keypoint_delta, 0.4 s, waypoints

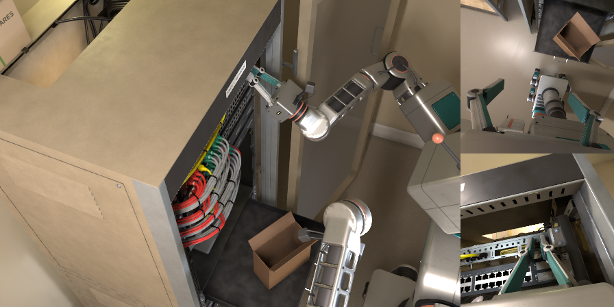R -12 906 1007, -74 -58 34, 42 0 91, 14. L 197 1177 530, 0 100 0, 41 0 91, 144. Camera 1645, -4 79 62, 100 6 0

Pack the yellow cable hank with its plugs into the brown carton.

R499500500499501499499501499 L500500500
